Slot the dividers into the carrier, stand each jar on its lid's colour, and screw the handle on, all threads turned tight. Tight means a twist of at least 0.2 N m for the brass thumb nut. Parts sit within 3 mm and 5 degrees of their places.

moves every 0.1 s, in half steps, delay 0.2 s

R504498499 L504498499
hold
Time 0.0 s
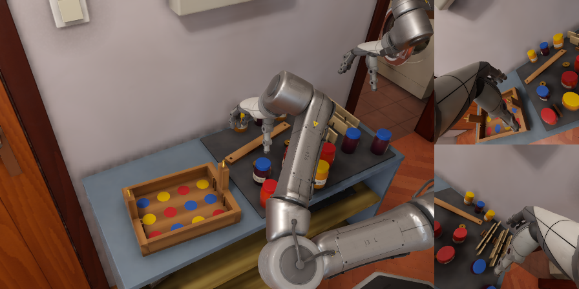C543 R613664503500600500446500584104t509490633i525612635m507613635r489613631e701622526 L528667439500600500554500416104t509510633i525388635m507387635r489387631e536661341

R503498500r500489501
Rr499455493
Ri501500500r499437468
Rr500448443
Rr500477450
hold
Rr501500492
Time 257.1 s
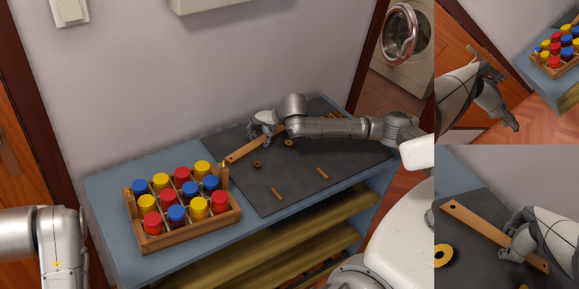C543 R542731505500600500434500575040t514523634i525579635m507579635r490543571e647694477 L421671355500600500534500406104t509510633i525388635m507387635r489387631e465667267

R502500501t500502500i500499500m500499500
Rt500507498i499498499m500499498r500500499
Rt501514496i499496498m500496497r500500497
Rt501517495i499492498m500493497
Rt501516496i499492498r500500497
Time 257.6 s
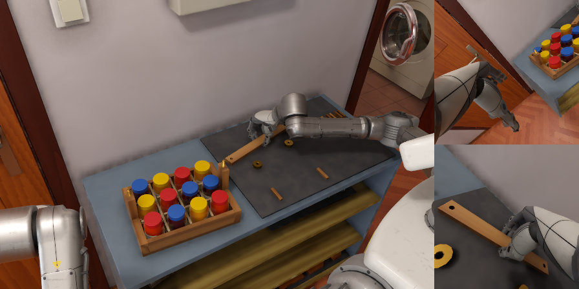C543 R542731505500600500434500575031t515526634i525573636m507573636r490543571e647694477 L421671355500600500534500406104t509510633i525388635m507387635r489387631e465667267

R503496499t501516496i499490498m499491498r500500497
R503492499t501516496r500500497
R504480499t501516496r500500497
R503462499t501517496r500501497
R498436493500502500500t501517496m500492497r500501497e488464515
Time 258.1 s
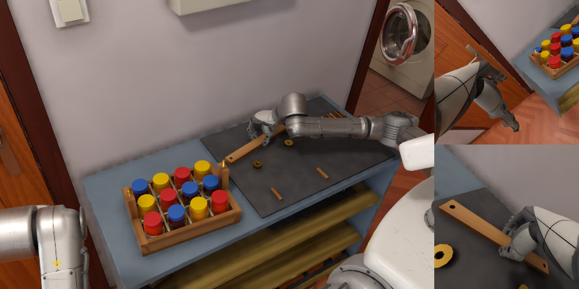C543 R542730505500600500434500575028t515528634i526572636m507573636r490544565e647694477 L421671356500600500534500406104t509510633i525388635m507387635r489387631e465667267

R491416484t501517496r500501497
R475414468500504500500t501517496
R459424449498506499500t501517495i499492497r499501498
R445436435498506499500t501517495r499502499
R440446430500508500500t501517495
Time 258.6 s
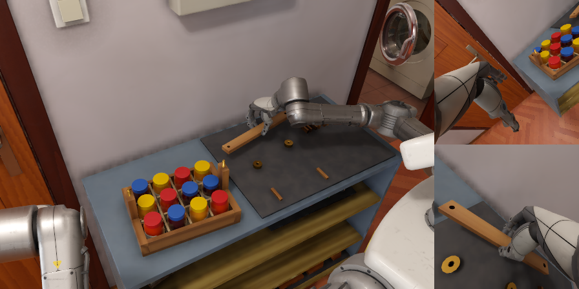C543 R539714501499600500436499577028t515528634i526572636m507572635r490545561e643686480 L421671355500600500534500406104t509510633i525388635m507387635r489387631e465667267

R438456424500508500500t501517496
R437462422500508500500t501517496
R436466424500508500500t501517496e404484484
R436468424500508500500t501517495i499492498e407464486
R437468422500508500500t501517495e416434491
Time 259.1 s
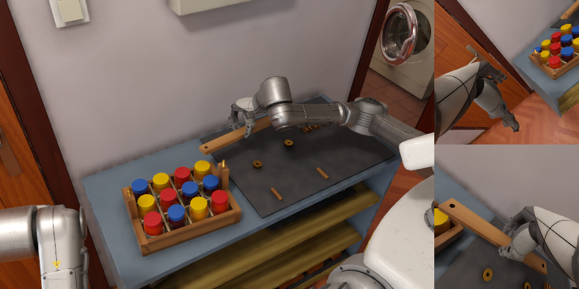C543 R523701482500600500442500581029t515528634i526572635m507572635r489547560e620683479 L421671355500600500534500406104t509510633i525388635m507387635r489387631e465667267

R437466422500508500500t501517495e422408493
R437466422500508500500t501517496e419404483
R438466424500508500500t501517496e420400475
R437466422497508501500t501517496e420398467
R439466423497510501500t501517496e423410455
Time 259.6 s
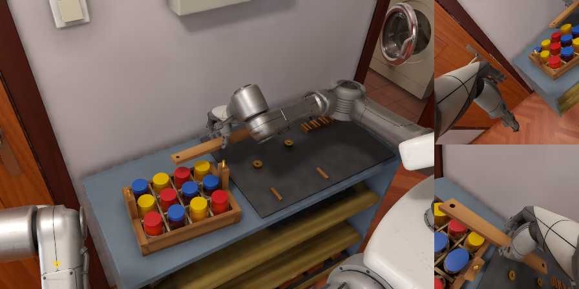C543 R505693462500600501448500586028t515528634i526572635m507572635r489547560e597665476 L421671355500600500534500406104t509510633i525388635m507387635r489387631e465667267

R437466422499510502500t501517496e422418444
R437474422499508502500t501517496e419448435
R436482424499508502500t501517495e421468429
R442498430500508500500t501517495e430468428
R460516447t501517495e451484446
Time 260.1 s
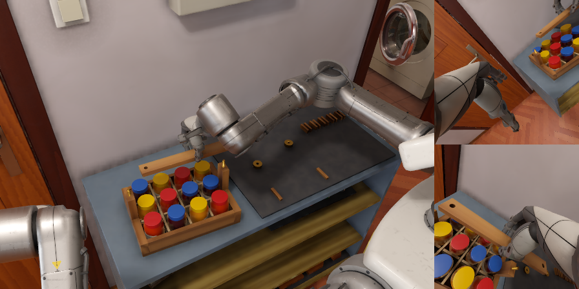C543 R485685438500600500457501590029t515528634i526572635m507572635r489547560e576642463 L421671355500600500534500406104t509510633i525388635m507387635r489387631e465667267

R477524468501502503500t501517496e469508468
R493518489t501517496e486512486
R503506499t501517496
Rt501517496
Rt501517496
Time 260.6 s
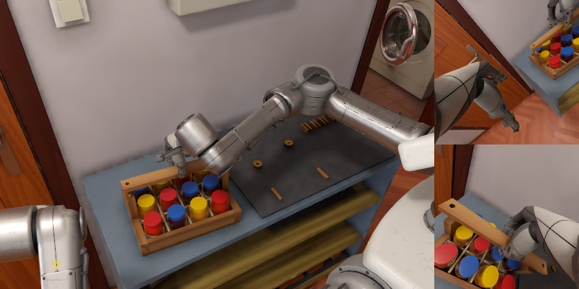C543 R476689429500600500460500592029t515528634i526572635m507572635r489547560e564639451 L421671356500600500534500406104t509510633i525388635m507387635r489387631e465666267

R503498499t501517496
R502502501t501517495
R502504501501502498500t501517495
R502506501501502496500t501517495
R501506498501500496500t501517496
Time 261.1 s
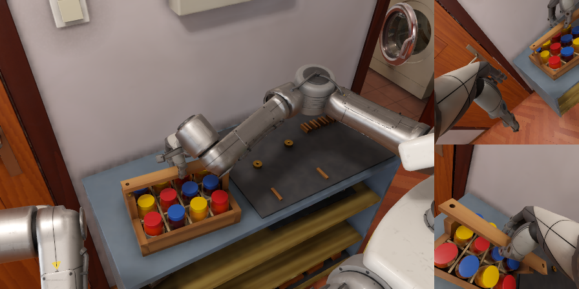C543 R476690429500600500460500592028t515528634i526572635m507572635r489547560e564640452 L421671355500600500534500406104t509510633i525388635m507387635r489387631e465667267

R503506499t501517496
R504506499503500499500t501517496
R504502501t501517496
R501502503500500500500t501517495
Rt501517495
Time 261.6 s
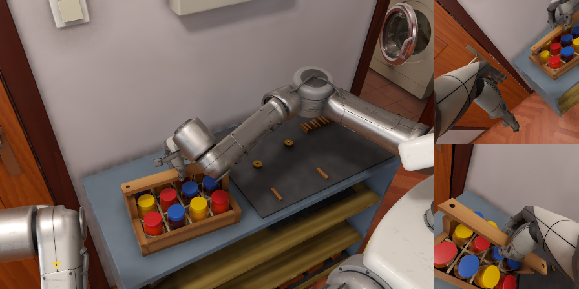C543 R476692429503600502460499592028t515528634i526572635m507572635r489547560e563640450 L421671355500600500534500406104t509510633i525388635m507387635r489387631e465667267

R503502503t501517495
R502502505t501517496
R501502504t501517496
R501504504t501518496
Rt501518496
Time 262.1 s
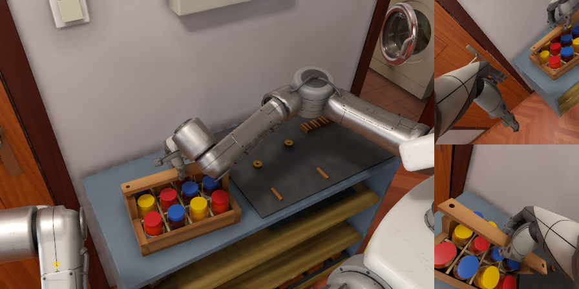C543 R476692429503600502460500592028t515527634i526572635m507572635r489547560e563641450 L421671355500600500534500406104t509510633i525388635m507387635r489387631e465667267

R504498499t501518495
R504498499t501517495
R504500499t501517495
R503502499t501517495
Rt501517496
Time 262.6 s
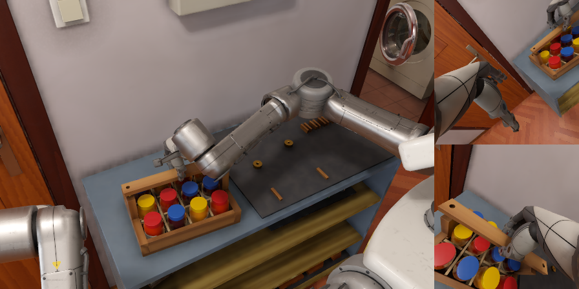C543 R476693430503600502460500592028t515528634i526572635m507572635r489547560e563641450 L421671355500600500534500406104t509510633i525388635m507387635r489387631e465667267

Rt501517496
R504496499t501517496
Rt501517495
Rt501517495
Rt501517495
R503502499t501517496
R503510499t501517496
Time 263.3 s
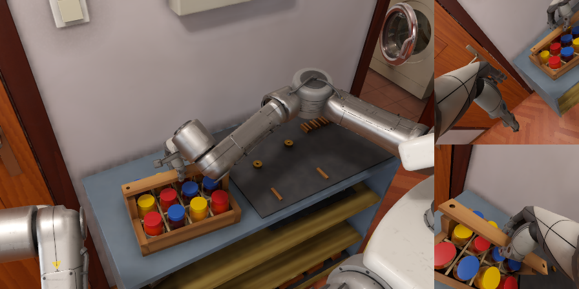C543 R476693430503600502460500592028t515528634i526572635m507572635r489547560e563641450 L421671355500600500534500406104t509510633i525388635m507387635r489387631e465667267

R504514499t501517496
R504516499t501517495
R504512499t501517495
R503508499t501517495
Rt501517496
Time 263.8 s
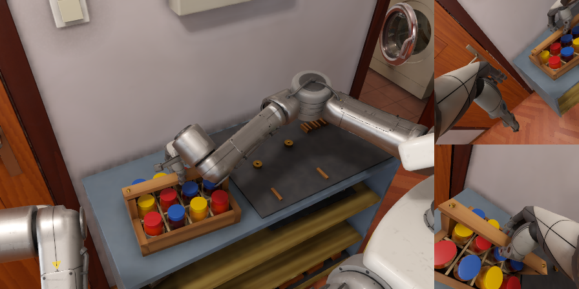C543 R476697430503600502460500592028t515528634i526572635m507572635r489547560e563644451 L421671355500600500534500406104t509510633i525388635m507387635r489387631e465667267

Rt501517496
R504498501t501517496
Rt501517496
Rt501517495
Rt501517495
Rt501517495
R504500499t501517496
Rt501517496
Rt501517496
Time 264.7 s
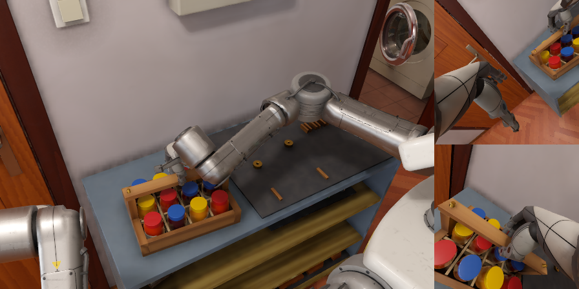C543 R476698430503600502460500592028t515528634i526572635m507572635r489547560e563644451 L421671355500600500534500406104t509510633i525388635m507387635r489387631e465667267

Rt501517496
Rt501517496
Rt499495500i500504500m500504500
Rt499491500i499504499m500504499
Rt498490499i498504499
Rt499494500i499505500m500505500
Rt500500501i500505501m500505501
Rt500503501i501503501
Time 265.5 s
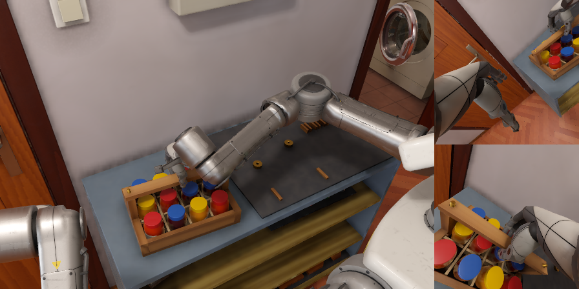C543 R476698430503600502460500592037t514522634i525575634m507575635r489547560e563645451 L421671355500600500534500406104t509510633i525388635m507387635r489387631e465667267

hold
R502498501
Rm499500500
hold
hold
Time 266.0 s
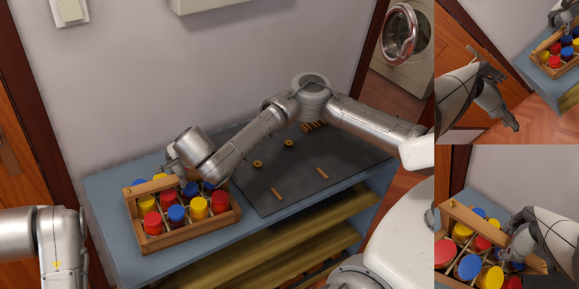C543 R476698430503600502460500592043t514521634i525580635m507581635r489547560e563645451 L421671355500600500534500406104t509510633i525388635m507387635r489387631e465667267

hold
Lr500509501
Lr499540495
Li501500500r500566467
Lr500555446
Lr502526452
Lr501503474
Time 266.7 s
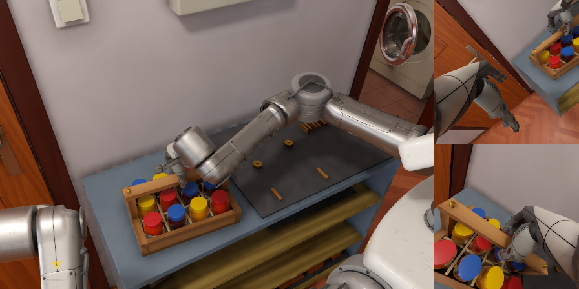C543 R476698430503600502460500592043t514521634i525580635m506581635r489547560e563645451 L421671355500600500534500406104t509510633i525388635m507387635r488416630e465667267

Lr501500491
Lr500500495
R506486502i501500500m501500500r501497511
R508464507 Lr500500499
R520452526r500497508e519468518
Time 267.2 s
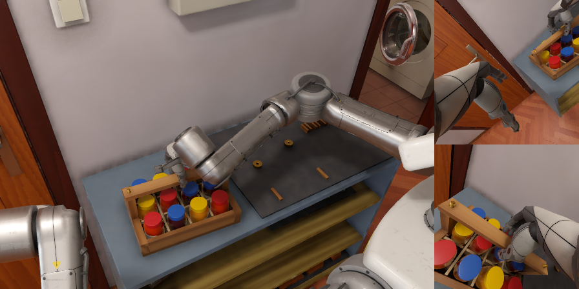C543 R476698430503600502460500592043t514521634i525580635m506581635r489547560e563645451 L421671355500600500534500406104t509510633i526388635m507387635r489457573e465667267

R539454552r500500503
R555468571r500500501
R565488579
R567504579
R568514578499498502500e573508556
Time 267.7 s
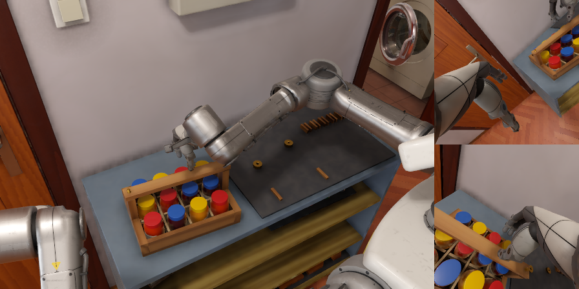C543 R481689438503600502460499592043t514521634i526580635m507581635r489543571e571639459 L421671355500600500534500406104t509510633i526388635m507387635r489457571e465667267

R571518575
R575520574
R577520570
R577520568498500499500
R581520565e586508533
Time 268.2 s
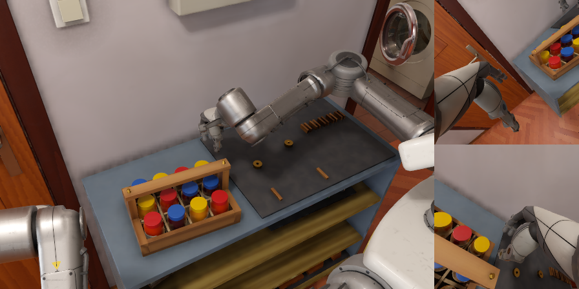C543 R501692461501600501459499591043t514521634i526580635m507581635r489543572e593641475 L421671355500600500534500406104t509510633i526388635m507387635r489457571e465667267

R583520564e593506531
R585520560500498500500e593510525 Le497506508
R586522557e593508519
R588524555500500500500
R589518553
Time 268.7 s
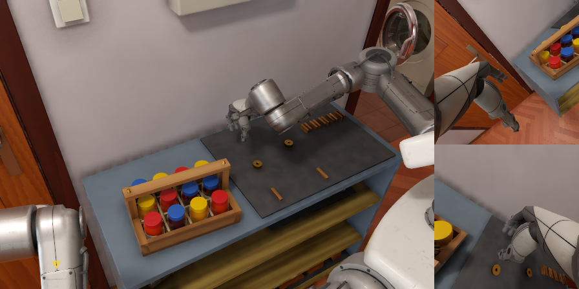C543 R520697477501600501459500591043t514521634i526580635m507581635r489543572e618644484 L421671355500600500534500406104t509510633i526388635m507387635r489457571e465667267

R590520550499500502500
R594524547
R593528544e596498492
R592534540498498499500
R585544535
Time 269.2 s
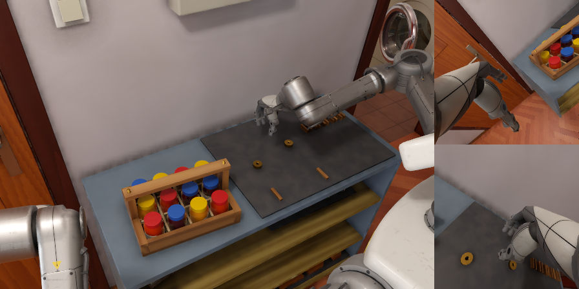C543 R546705492500600501458500591043t514521634i526580635m507581635r489543572e646647486 L421671355500600500534500406104t509510633i526388635m507387635r489457571e465668268

R575556529500500500500
R556560520
R533556510
R516538504
R504518499
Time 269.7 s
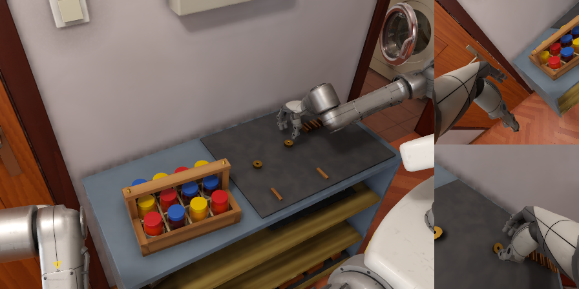C543 R567718501500600500458500591043t514521634i526580635m507581635r489543572e666649482 L421671355500600500534500406104t509510633i526388635m507387635r489457571e465668268

R502502501
hold
hold
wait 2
R501498498
hold
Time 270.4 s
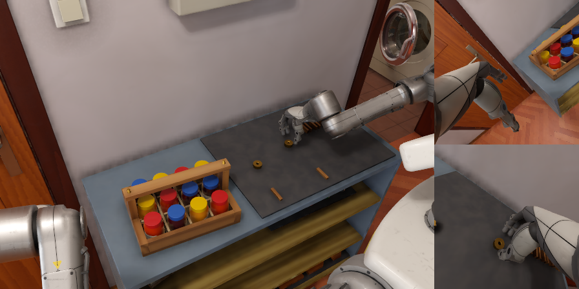C543 R568723502500600500458500591043t514521634i526580635m507581635r489543572e667652481 L421671356500600500534500406104t509510633i526388635m507387635r489457571e465668268

hold
hold
R500504500
R499512502
R501526503
R502536501
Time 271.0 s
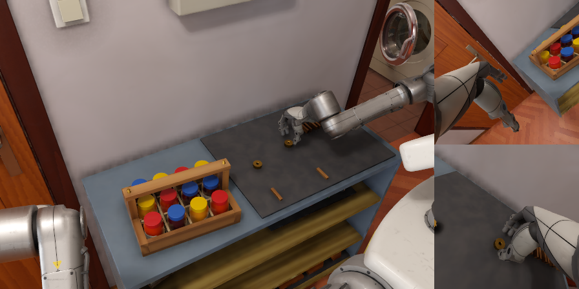C543 R568723502500600500458500591043t514521634i526580635m507581635r489543572e667652482 L421671355500600500534500406104t509510633i526388635m507387635r489457571e465668268

R503530499
R503518499e493506502
hold
hold
hold
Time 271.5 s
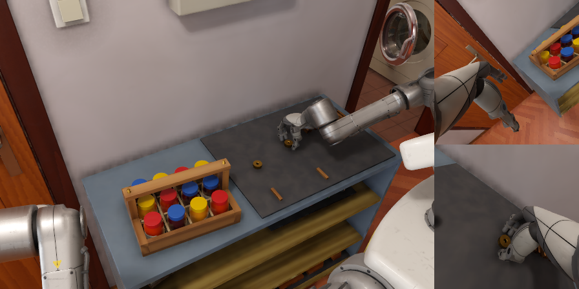C543 R568730502500600500458500591043t514521634i526580635m507581635r489543572e666656482 L421671356500600500534500406104t509510633i526388635m507387635r489457571e465668268

hold
Rt500502500i500499500m500498500
Rt501506500i500495500m500495500
Rt501509500i500492500m500492500
Rt502510500i500490500m500490500
Rt502511500i500489500m500489500
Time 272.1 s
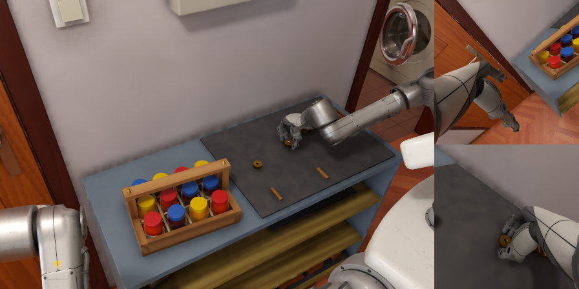C543 R568730502500600500458500591039t514523634i526579635m507578635r489543572e666656482 L421671356500600500534500406104t509510633i526388635m507387635r489457571e465667267

Rt500501500i499500500m500499500
Rt500508497i499499499m499498498r500500498
Rt501515495i499497498m499496497r500500497
Rt501517495i499493498m500493497r500500497
Rt501516496i499491498m500491497r500500497
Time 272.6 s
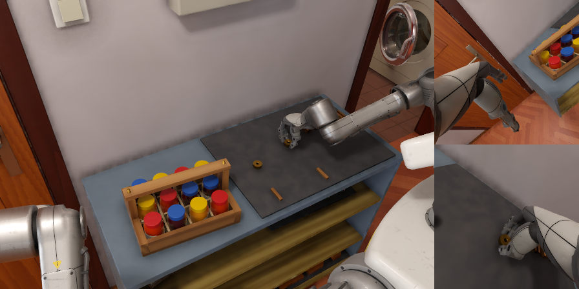C543 R568730502500600500458500591025t515531634i526572635m507572635r489543570e666656482 L421671355500600500534500406104t509510633i526388635m507387635r489457571e465667267

Rt501515496r500500497
Rt501515496r500500497
R501494498t501515496r500500497
R493482495t501516496r500501497
R482468491500498500500t501516495r500501497
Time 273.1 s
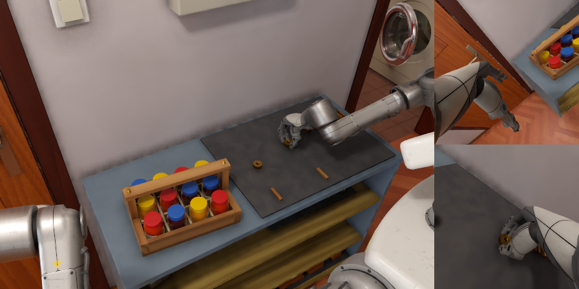C543 R568730502500600500458500591023t515532634i526571635m507571635r489543566e666656482 L421671355500600500534500406104t509510633i526388635m507387635r489457571e465667267

R456456482500494500500t501516495r500501497
R432452471500494500500t500516495r500501498
R415452465500492500500t500516496e419492518
R408456460500492500500t500516496r500502499e410492514 Le499502504
R406460455500492500500t500516496e405496510
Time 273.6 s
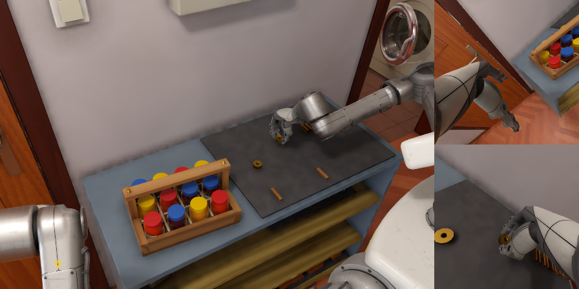C543 R556721497500600500455500589023t515532634i526571635m507571635r489545561e658654484 L421671355500600500534500406104t509510633i526388635m507387635r489457571e465667267

R406464453499492502500t500516495e406496508
R407464452501490503500t500516495e406494502
R409464452502490501500t500516495e405492498
R410466448500492500500t500515495e405492493
R411466447499492502500t500515495e405490485
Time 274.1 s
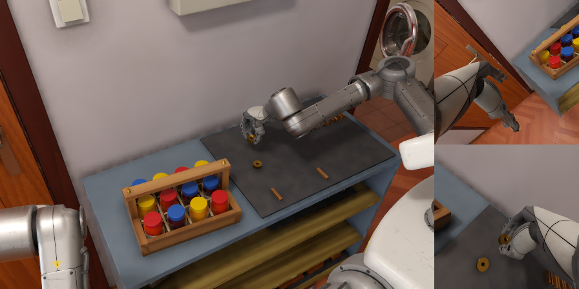C543 R530711485500600500447500585023t515532634i526571635m507571635r489547560e634652486 L421671355500600500534500406104t509510633i526388635m507387635r489457571e465668268

R412464445499490502500t500515495
R414466443502490501500t500516496
R415466442502492501500t500515496
R415464440499492502500t500515496e412486466
R416464438499490502500t500516495e414482461
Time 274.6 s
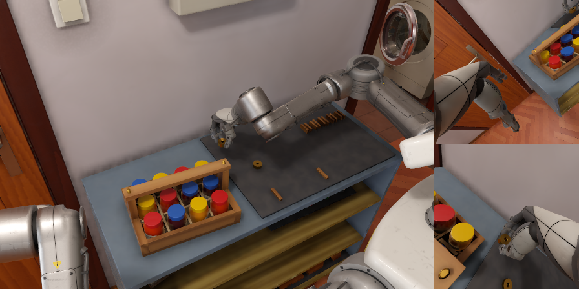C543 R508703472501600500441500581023t515532634i526571635m507571635r489547560e608649482 L421671355500600500534500406104t509510633i526388635m507387635r489457571e465667268

R419464437501490503500t499516495e414480454
R422466434501492503500t499516495
R422464434499492502500t499515496
R423464432499490502500t499515496
R423464430499490502500t499515496
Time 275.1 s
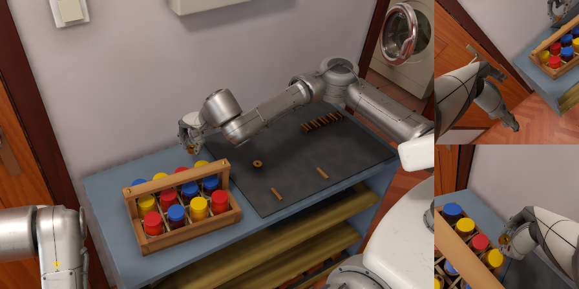C543 R482694454500600500434500575023t515532634i526571635m507571635r489547560e585644470 L420671355500600500534500406104t509510633i526388635m507387635r489457571e465668268

R424466428501492503500t499516495e424480428
R427466427501492503500t499516495e428478423
R429468425501490503500t499516495e433484421
R430474424501490503500t499515495
R432486422499492502500t499515495
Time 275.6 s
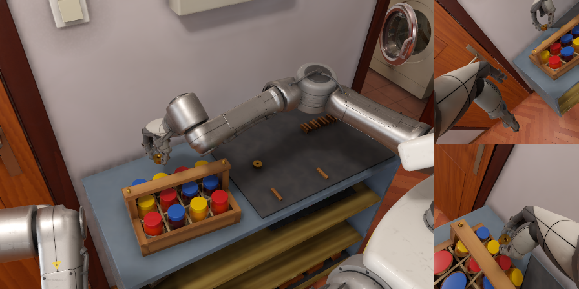C543 R461685434500600500428501569023t515532634i526571635m507571635r489547560e565639453 L421671355500600500534500406104t509510633i526388635m507387635r489457571e465668268

R437500426499492502500t499515496
R455520448501494503500t499515496
R477532470t499515496
R495524490t499516496
R503506499t499516496
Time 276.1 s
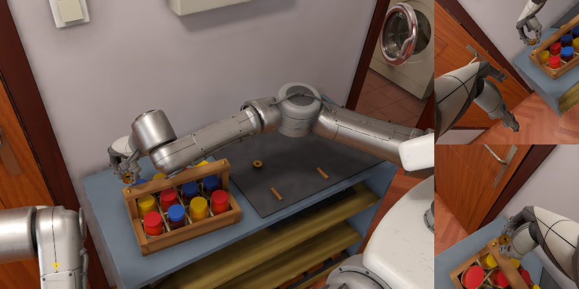C543 R445686416501600500423501564023t515531634i526570635m507571635r489547560e551639431 L420671355500600500534500406104t509510633i526388635m507387635r489457571e465667268

Rt498516495
Rt498516495
Rt498516495
Rt498515495
Rt498515495
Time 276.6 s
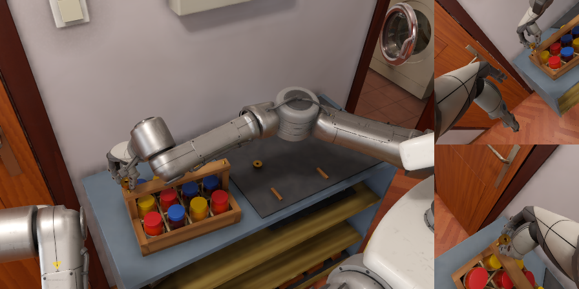C543 R444688416500600500423500564023t515531634i526571635m507571635r489547560e550642429 L421671355500600500534500406104t509510633i526388635m507387635r489457571e465667268

R506498500t498515495
Rt498515496
Rt498515496
Rt498515496
Rt498516496
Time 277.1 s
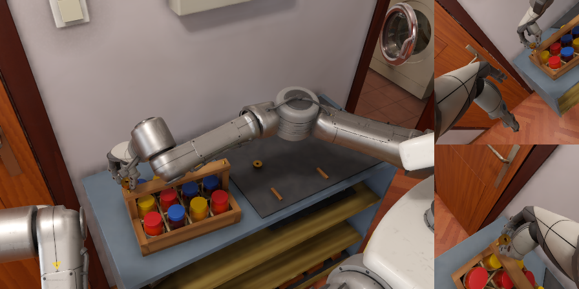C543 R444688416500600500423500564023t515531634i526570635m507571635r489547560e550642430 L421671355500600500534500406104t509510633i526388635m507387635r489457571e465667268

R504500499t498516496
R504508499t498516496
R505512498t498516495
R503512497t498516495
R503508499t497516495
R504506501t497515495
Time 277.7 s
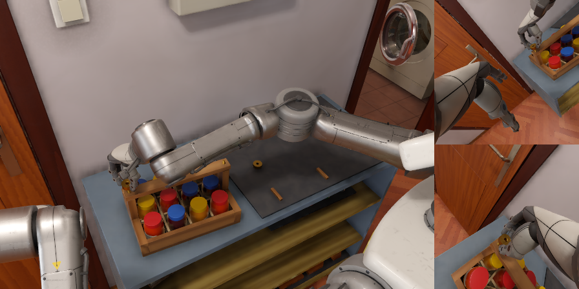C543 R444690416500600500423500564023t515531634i526570635m507571635r489547560e550643430 L421671355500600500534500406104t509510633i526388635m507387635r489457571e465667268

R504506501t497515495
R504504501t497515495m500493497e496500492
R504502499t497516496
Rt497516496
Rt497516496
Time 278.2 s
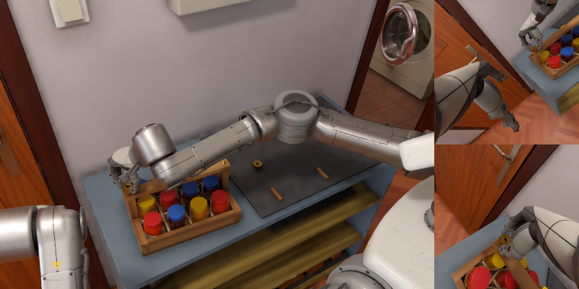C543 R444692416500600500423500564023t515531634i526570635m507570635r489547560e550644430 L421671355500600500534500406104t509510633i526388635m507387635r489457571e465668268

Rt497516496
Rt497516496
Rt498491500i499504500m500504500
Rt498490500
Rt498490500i498504500m499504499
Rt499492499i499504499m500504499
Rt500498500i500505500m500505500
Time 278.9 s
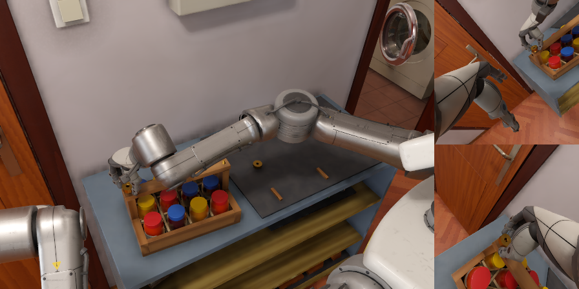C543 R444693416500600500423500564031t514525634i525573635m507573635r489547560e550644430 L421671355500600500534500406104t509510633i526388635m507387635r489457571e465668268

Rt500501500i501506500m500505501
Ri501504501
Rm500502501
hold
hold
R505474504500498500500r500497511
